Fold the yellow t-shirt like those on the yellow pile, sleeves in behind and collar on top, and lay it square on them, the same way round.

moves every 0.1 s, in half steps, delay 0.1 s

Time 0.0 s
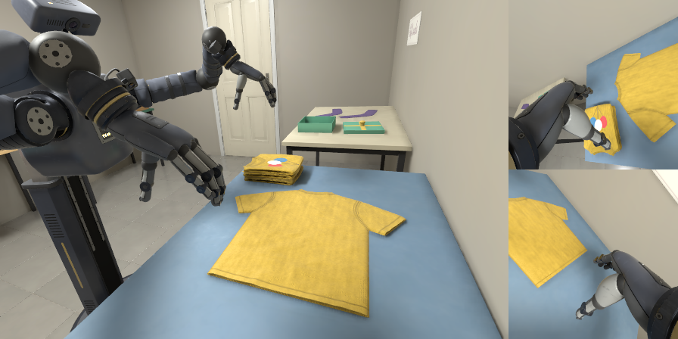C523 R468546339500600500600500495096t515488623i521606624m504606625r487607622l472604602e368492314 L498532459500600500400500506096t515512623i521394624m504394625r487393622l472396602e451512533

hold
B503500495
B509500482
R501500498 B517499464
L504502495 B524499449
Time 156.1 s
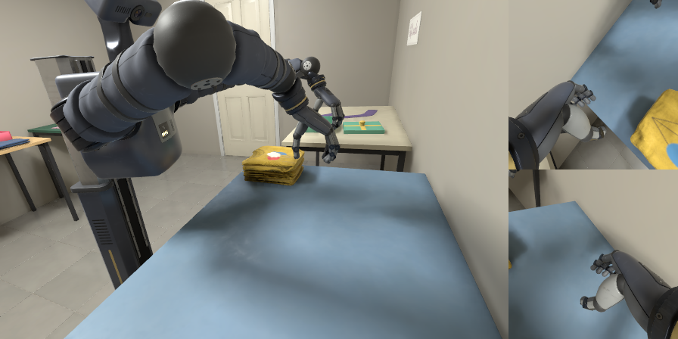C523 R534561412487599507599513498060t515509624i521584626m504584625r487585621l472587609e483496335 L562561492487599504430488570060t515490624i521416625m504416625r488415621l472413610e483511545

hold
hold
hold
hold
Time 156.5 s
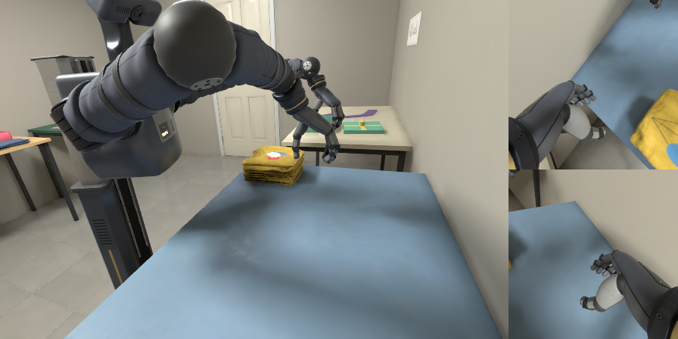C523 R534561412487599507599513498060t515509624i521584625m504584625r487585621l472587609e483496335 L562561492487599504430488570060t515490624i521416625m504416625r488415621l472413610e483511545

done
